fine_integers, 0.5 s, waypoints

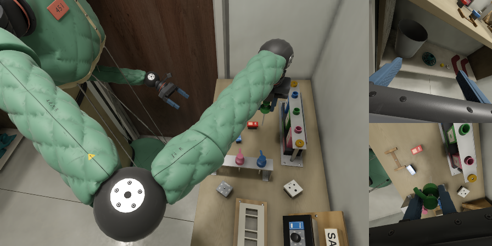R 767 -178 1064, 0 0 -100, 97 -23 0, 31. L 397 129 756, 79 -43 -44, -31 -89 33, 110. Base. Camera 640 -683 1693, -19 57 -80, 98 8 -17
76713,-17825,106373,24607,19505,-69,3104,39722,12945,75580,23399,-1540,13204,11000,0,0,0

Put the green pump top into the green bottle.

90179,-10662,106828,17919,25791,36,2129,39709,12941,75580,23397,-1547,13206,11000,-1,16,1
